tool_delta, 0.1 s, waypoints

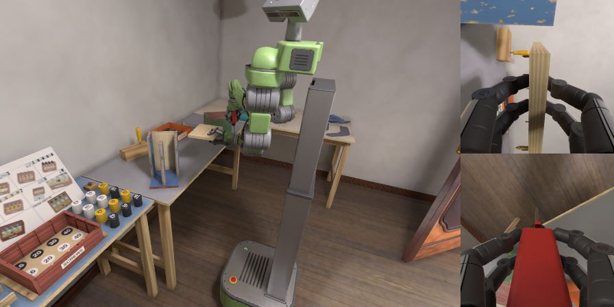R 51 572 1601, 3 97 22, -80 15 -58, 35, tips 19 -24 145, 18 27 146, -18 24 145, -18 -25 145. L -94 585 1337, -97 -1 25, 1 -100 -1, 8, tips 18 11 145, 18 -13 145, -18 -13 146, -18 10 146. Base. Camera 1620, 2 47 88, 100 -5 0

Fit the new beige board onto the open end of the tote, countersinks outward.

R476563456493492483486t499537481i500447466m500448465r500551466 L538545492499523498492t500465475i500549460m500550457r500452460 B499500500
